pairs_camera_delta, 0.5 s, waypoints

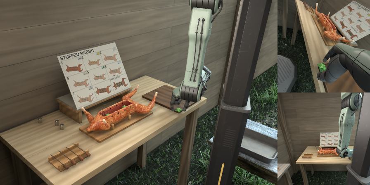R 242 98 1674, -5 90 44, -100 -3 -6, 30, tips 20 22 149, 20 90 150, 8 52 90, -14 48 80. Base. Camera 839, 4 -90 -44

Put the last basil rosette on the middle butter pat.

position x=-1 y=+0 z=+0 grip=-9 thumb thumb_x=+0 thumb_y=+7 thumb_z=+0 index index_x=+0 index_y=-5 index_z=+0 middle middle_x=+0 middle_y=+0 middle_z=+0 ring ring_x=+0 ring_y=+0 ring_z=+0 | base forward=+0 left=+0 turn_left=+0.0
